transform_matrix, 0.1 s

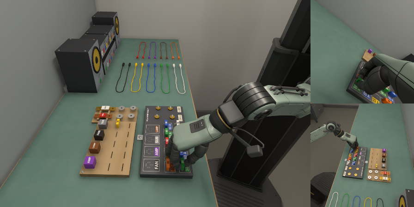R 375 -322 48, 2 -5 -100, 38 -93 6, 2, tips 19 47 148, 30 68 150, 8 68 149, -14 51 67. Base. Camera 692 -286 525, -72 -29 -63, -39 92 2
matrix: 0.927 0.375 0.022 0.375 0.376 -0.925 -0.051 -0.322 0.001 0.056 -0.998 0.048; gripper: 0.002; thumb: 0.019 0.047 0.148; index: 0.030 0.068 0.150; middle: 0.008 0.068 0.149; ring: -0.014 0.051 0.067
base: 0.000 0.000 0.000

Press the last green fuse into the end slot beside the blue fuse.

matrix: 0.927 0.374 0.019 0.374 0.375 -0.926 -0.049 -0.321 0.000 0.053 -0.999 0.040; gripper: 0.000; thumb: 0.023 0.076 0.135; index: 0.028 0.053 0.144; middle: 0.007 0.054 0.142; ring: -0.013 0.051 0.068
